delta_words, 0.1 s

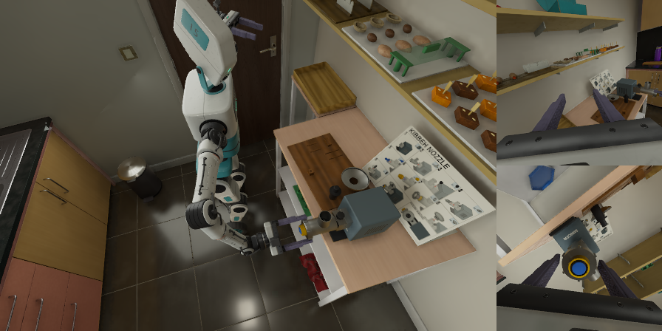R 146 967 337, 97 -4 22, -19 -68 71, 94. L -15 552 1138, 89 17 -42, -43 6 -90, 69. Base. Camera 1075, -8 82 57, 100 10 0

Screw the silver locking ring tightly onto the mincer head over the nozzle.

R up 1 tipnear 1 close 40 L right 0 B500500500
